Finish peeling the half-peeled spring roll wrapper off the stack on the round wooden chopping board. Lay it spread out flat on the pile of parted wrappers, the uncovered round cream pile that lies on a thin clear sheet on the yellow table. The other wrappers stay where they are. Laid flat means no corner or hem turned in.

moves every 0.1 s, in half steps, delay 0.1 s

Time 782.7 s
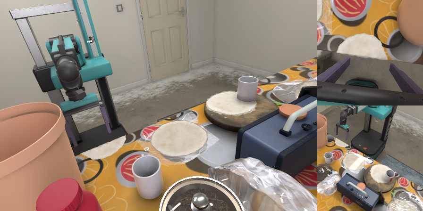C530 R423611398509598483412500453126e406542432

R555494460519500509460
R554498462522500511472
R547504468517500508500
R537510475510500506500
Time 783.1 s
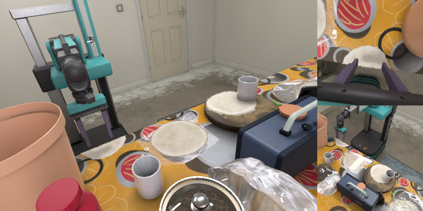C530 R433609390503600495411500453075e420540416

R521518486505500503500
R507524494502500501504
R500526500
R500526500499500498506
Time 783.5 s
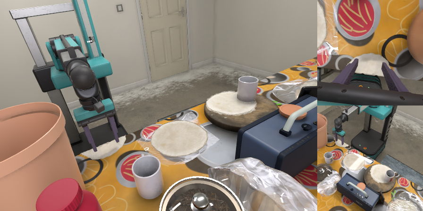C530 R438612386500600500411500454075e427542408

R500526500
R500522500
hold
hold
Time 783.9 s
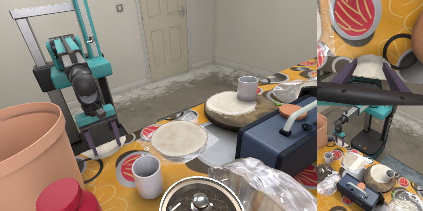C530 R438618387501600500411501454081e426547408

R500500500
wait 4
R500502500
R500508500
R500514500
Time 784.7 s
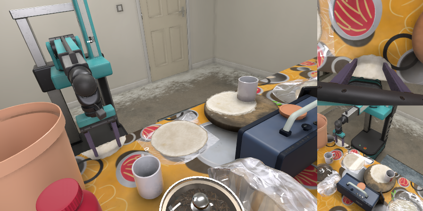C530 R438619387501600500411501454081e426547409

R499514498
R500514500
R500518500500500500500
R500520500
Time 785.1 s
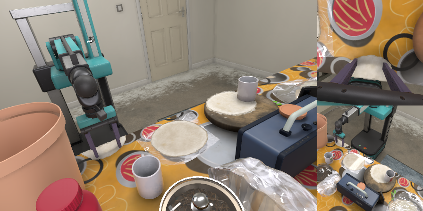C530 R438620387500600500411500454081e426548409

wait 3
R500522500
R499524498500500500506
R501524496
R502524493500500500512
R502524491
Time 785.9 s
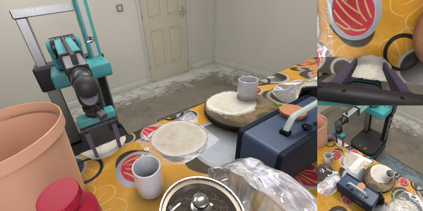C530 R438620387500600499411500454081e427549408

R502526491500500500507
R503526489
R503524489500500500507
R503524487
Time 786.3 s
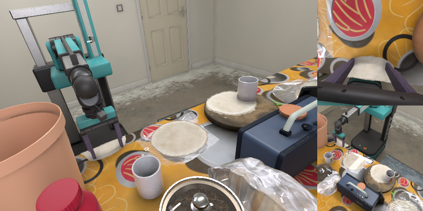C530 R439620386500600500411500454098e427549407

R504526486498500501507
R504526486
R504526486498500501507
R504526486
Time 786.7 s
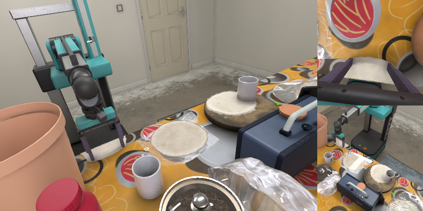C530 R439620385500600500412500453110e427549406

R504526486498502501507
R504526486
R504526486
hold
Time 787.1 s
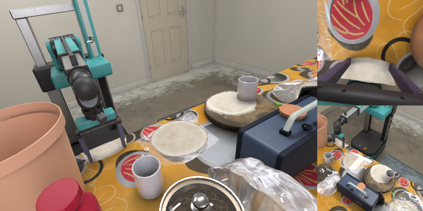C530 R439620383500600500411500454121e428549405

hold
R504526491
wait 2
R503502495500500500500
R502498493498500499500
R501482498493500498500
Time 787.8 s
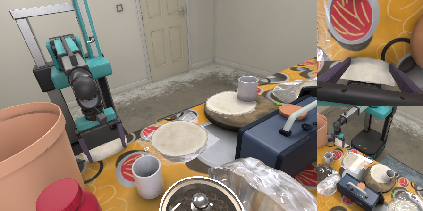C530 R439620383500600501411500454123e428548404

R499462504488500493497
R500452506480500489500
R496454507476500488495
R495460512478500489500
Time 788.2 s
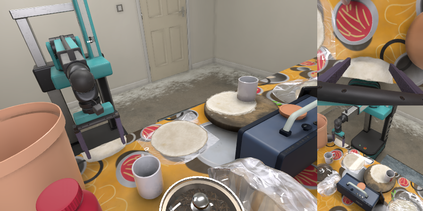C530 R439613383504600493411500454123e425543410

R497470511485500492500
R498484507493500496500
hold
hold
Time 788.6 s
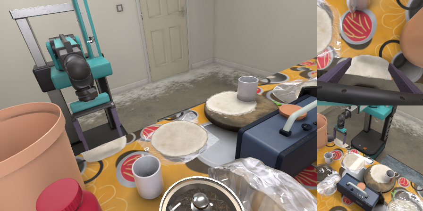C530 R438607385510598481411500454118e420539420

hold
hold
R502506493510500506460
R506512486520500511460
R507520481527500513460
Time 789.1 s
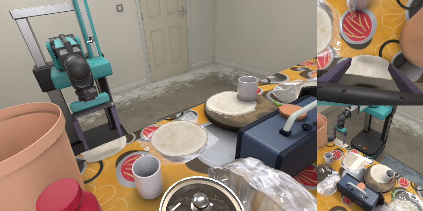C530 R438607385508598483411500454118e421539418

R504522486527500513500
R502524493517500508460
R501526498
R501528502
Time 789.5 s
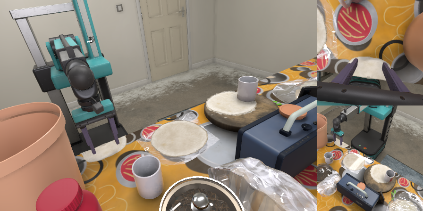C530 R440611382500600500411500454078e428541404

R500528500
R500526500
R500522500
R500512500
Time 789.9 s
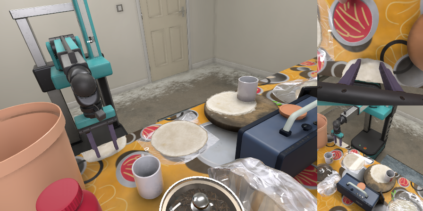C530 R440617382500600500411500454059e428546404

hold
R500500500500500500484
hold
hold
hold
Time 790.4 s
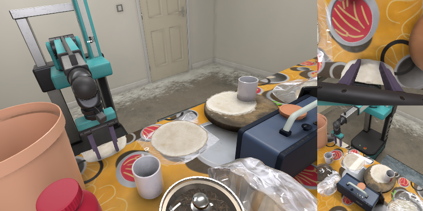C530 R440619382500600500411500454059e428547404

hold
hold
R500502500
R500508500
R500512500
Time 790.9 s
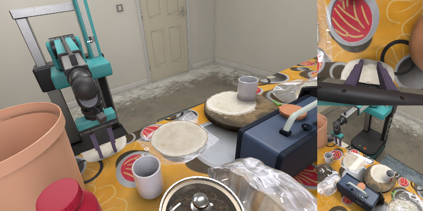C530 R440619382500600500411500454043e428548404

R500514500
R500516500
R500518500
R500520500
hold
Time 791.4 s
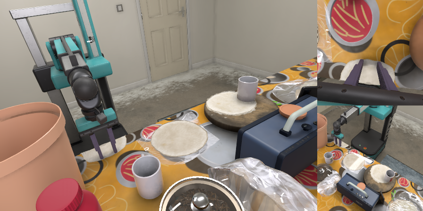C530 R440620382500600500411500454043e428548404

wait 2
R500522500
R501522498500500500503
R504522493
R507524488500500500506
R508524483
R508524483500500500504
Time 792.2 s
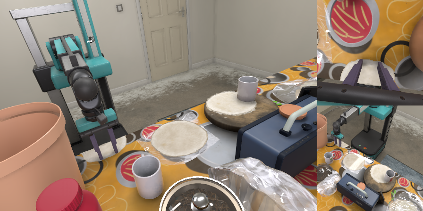C530 R440620381500600500411500454047e428549403

R510524483
R509524481499500498504
R509524481
R507524481
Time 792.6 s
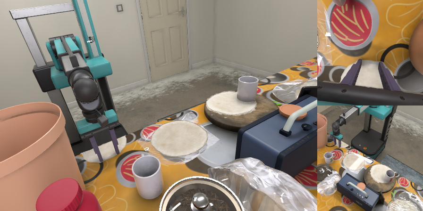C530 R441620379500600501411500454053e430549400

hold
hold
hold
hold
R503502495
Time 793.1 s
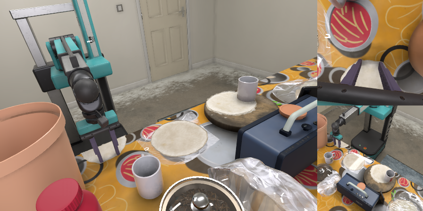C530 R441620378500600501411500454053e430549399

R503496497498500499504
R502482508495500497500
R502464522493498496534
R502460531488498493500
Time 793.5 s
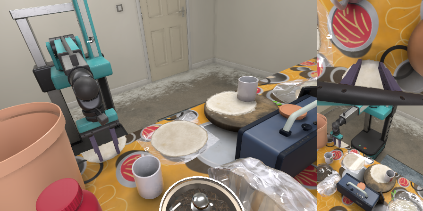C530 R442618378500600499411500454054e430547401

R503466534485500490540
R503472534485500492523
R502480531490500494500
R502490516495500497500
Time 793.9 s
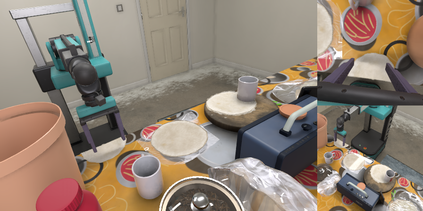C530 R443610386506599488412500453100e426541414

R502498506
hold
hold
hold
R495500512507500504495
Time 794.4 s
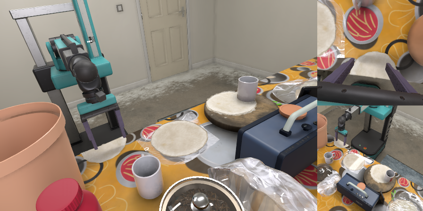C530 R443610387507599487412500453100e425540418

R491500526515500508491
R488504532517500510500
R490510530517500510500
R493518519
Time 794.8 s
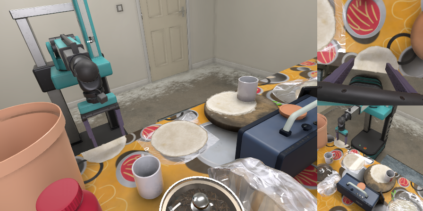C530 R441610392502600496412500453100e427540417

R498524507505500503504
R498528501
R499528498500500500506
R500526500
